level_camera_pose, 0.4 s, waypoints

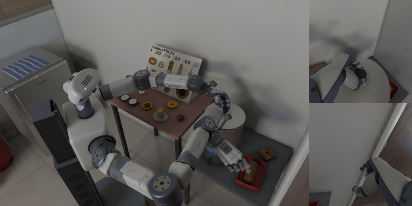R 287 833 545, 46 88 -10, 39 -30 -87, 38, tips 15 10 124, 15 84 126, 6 43 74, -10 40 66, -21 39 59. L 308 848 912, 35 80 -48, -77 -4 -63, 24, tips 15 -26 124, 21 -67 125, 4 -65 126, -11 -57 120, -28 -62 110. Base. Camera 1210, -6 65 76, 100 8 0
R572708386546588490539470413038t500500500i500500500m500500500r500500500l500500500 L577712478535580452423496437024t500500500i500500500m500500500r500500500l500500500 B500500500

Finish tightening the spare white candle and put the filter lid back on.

R572708386546588490539470413039r500501499 L577714478535581453423497437009t504475492i500517494m501508496r498498501 B500500501
